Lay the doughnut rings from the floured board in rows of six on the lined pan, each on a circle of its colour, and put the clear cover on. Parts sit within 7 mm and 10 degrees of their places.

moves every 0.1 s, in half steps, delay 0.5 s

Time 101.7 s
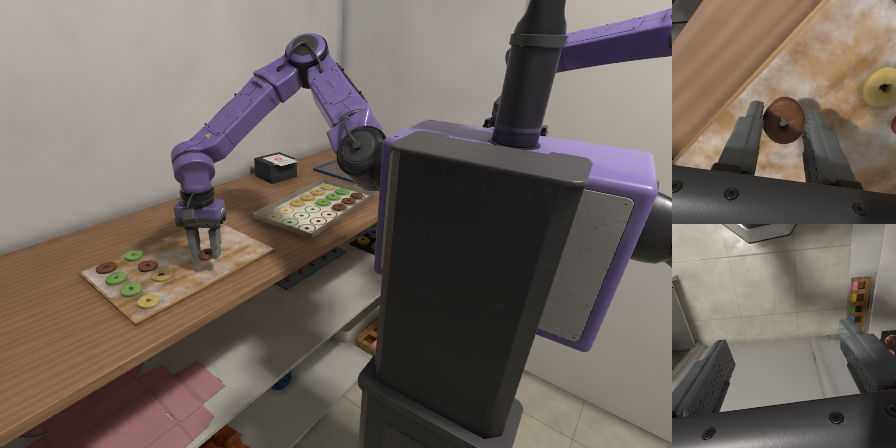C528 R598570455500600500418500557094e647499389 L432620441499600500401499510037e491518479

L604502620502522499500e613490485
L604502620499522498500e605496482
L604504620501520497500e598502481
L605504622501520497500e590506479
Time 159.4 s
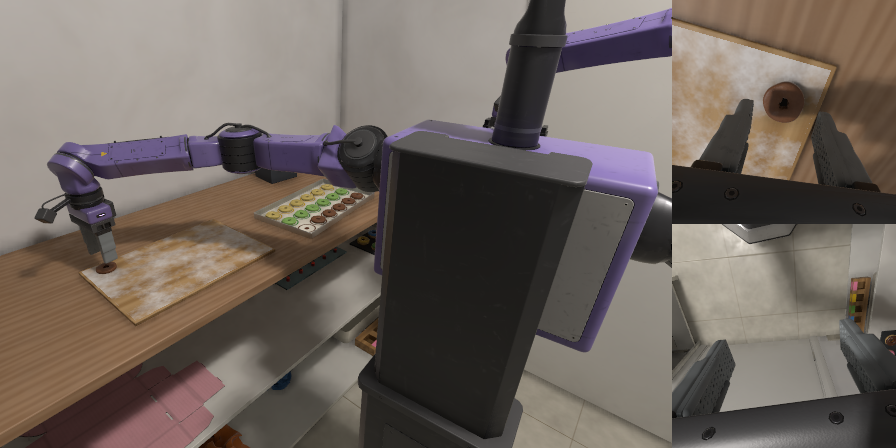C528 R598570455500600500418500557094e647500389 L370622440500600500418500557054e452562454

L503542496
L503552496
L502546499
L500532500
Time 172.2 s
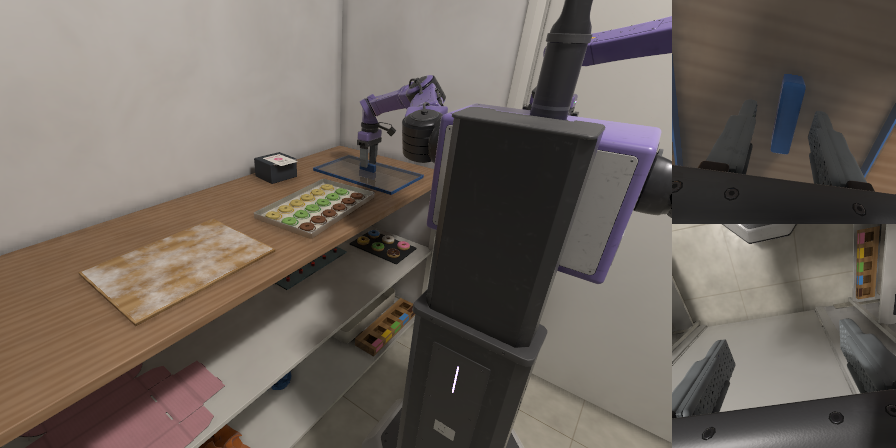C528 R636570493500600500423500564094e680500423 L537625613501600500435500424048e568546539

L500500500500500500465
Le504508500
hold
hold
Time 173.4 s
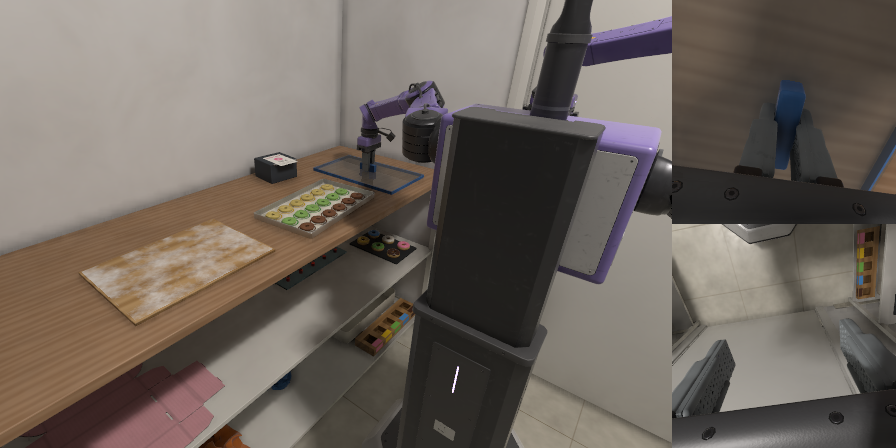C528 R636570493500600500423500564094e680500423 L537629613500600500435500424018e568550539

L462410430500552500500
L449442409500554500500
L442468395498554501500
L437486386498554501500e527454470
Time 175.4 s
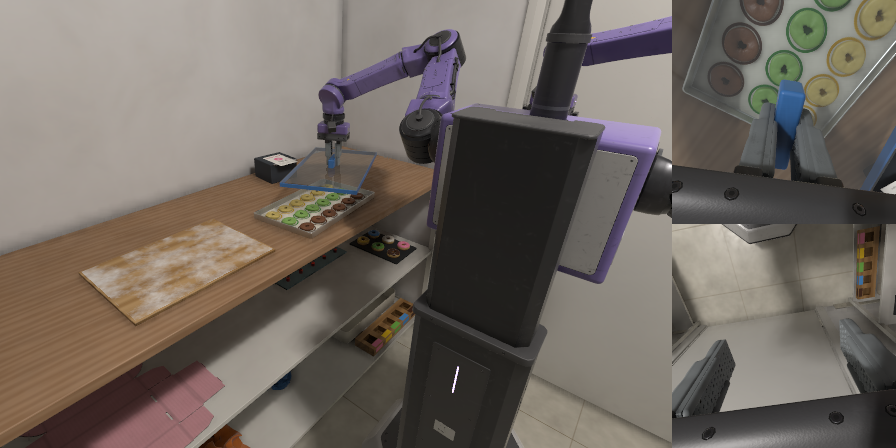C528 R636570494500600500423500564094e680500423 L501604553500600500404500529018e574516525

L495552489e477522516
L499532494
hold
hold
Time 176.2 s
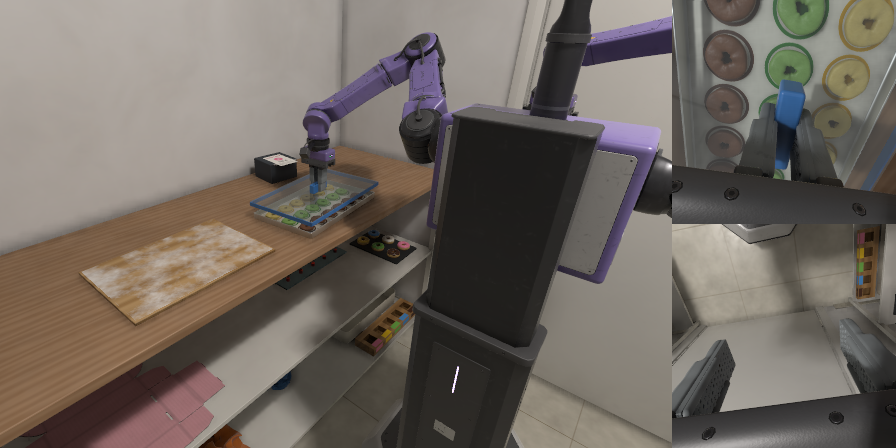C528 R636570494500600500423500564094e680500423 L491618534500600500418500557018e562519530

L500528500
L497526499
L500522500
L499520498
L502518499
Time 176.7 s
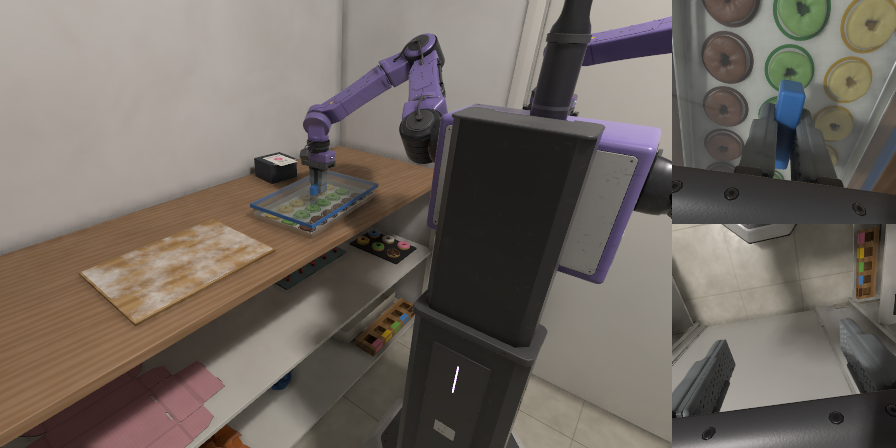C528 R636570493500600500423500564094e680500423 L491619534500600500418500557018e562520530

L502518499499500498530
hold
hold
hold
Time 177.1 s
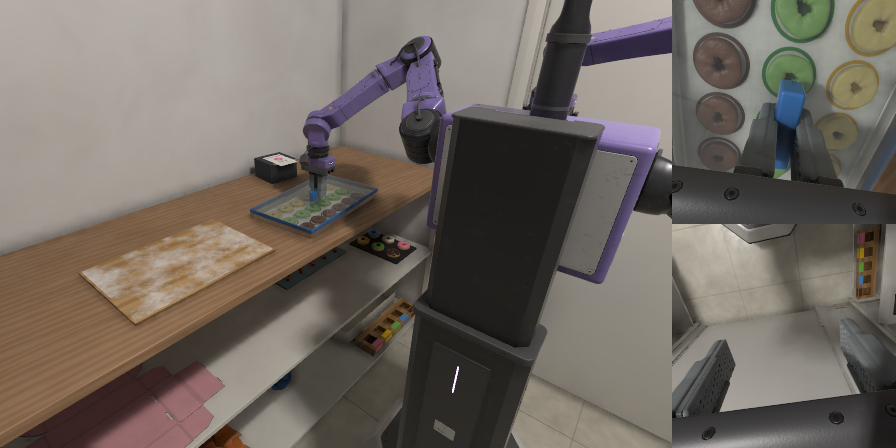C528 R636570494500600500423500564094e680500423 L490624534500600500418500557018e560521531

L500496500
L500472500
L500442500e527480486
L500402500e542466476
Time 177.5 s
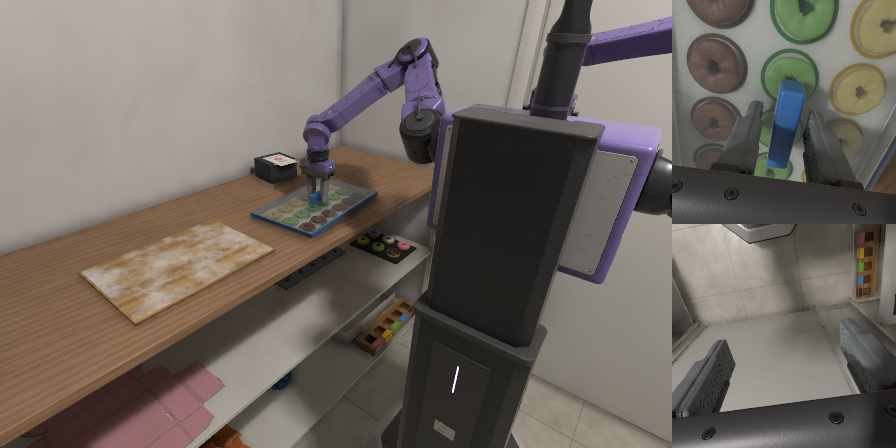C528 R636570493500600500423500564094e680500423 L490627534500600500418500557048e558522532

L502374499e548458467
L501368497e546454463
L501380497e536460466
L499418498e523472475
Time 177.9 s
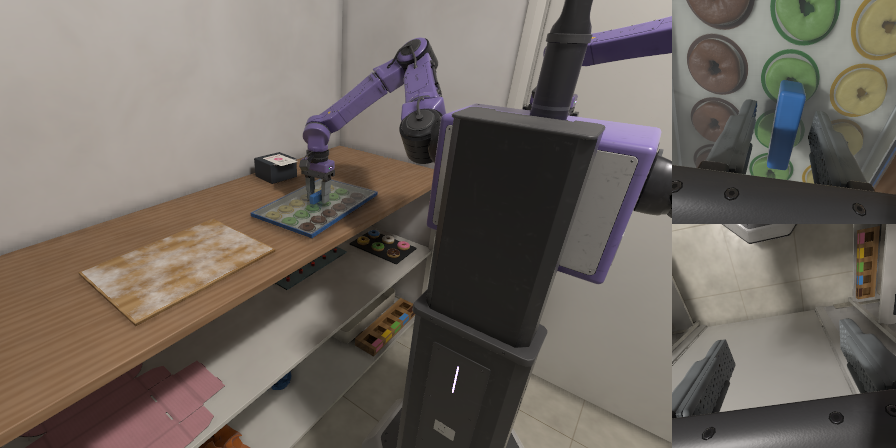C528 R636570493500600500423500564094e680500423 L490626534500600500418501557048e558522532

L500454500
hold
L500494500
hold
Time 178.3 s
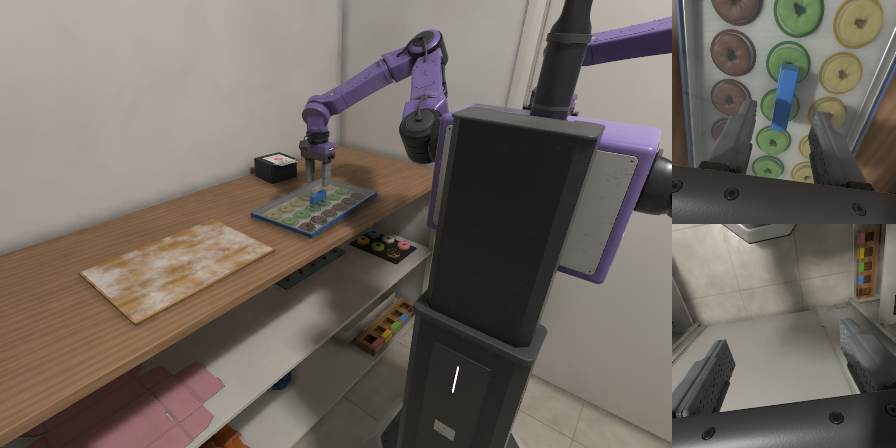C528 R636570493500600500423500564094e680500423 L491610534500600500418500557048e565516528

hold
hold
hold
hold
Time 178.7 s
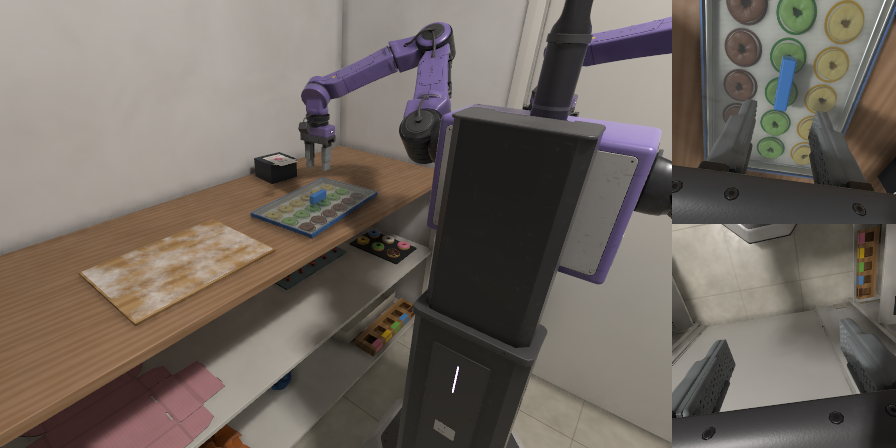C528 R636570493500600500423500564094e680500423 L491600534500600500418500557048e567513525

hold
L500500500
hold
hold
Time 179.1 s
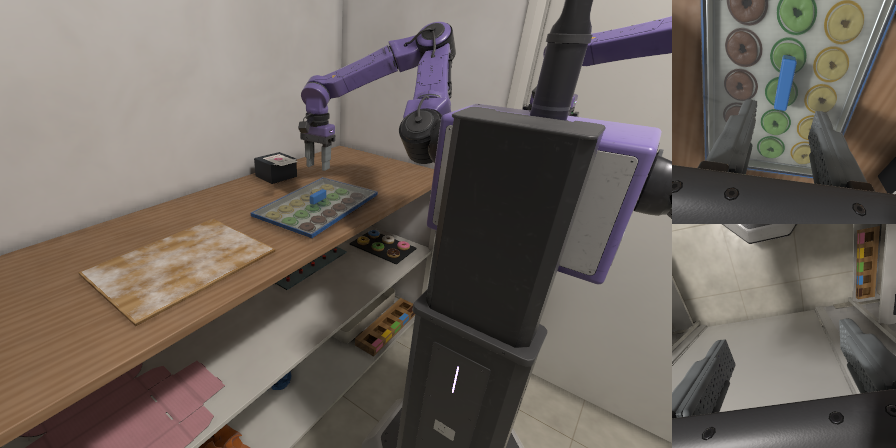C528 R636570493500600500423500564094e680500423 L491600534500600500418500557048e567513524

hold
hold
hold
hold
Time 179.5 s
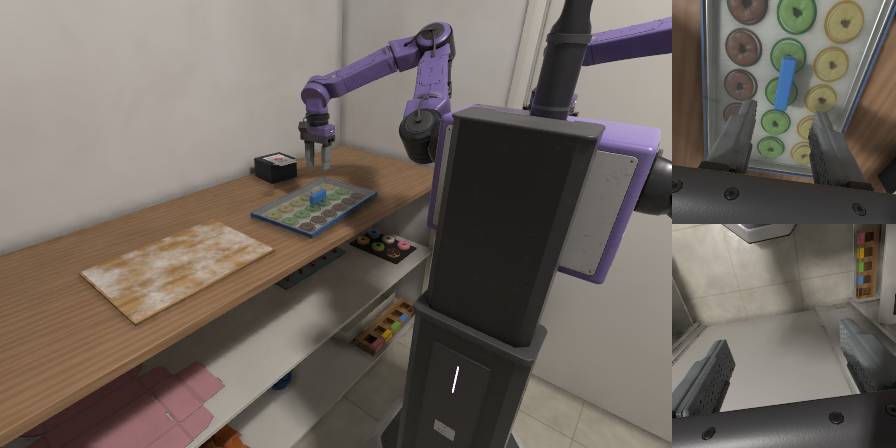C528 R636570493500600500423500564094e680500423 L490600534500600500418501557048e567513524

done
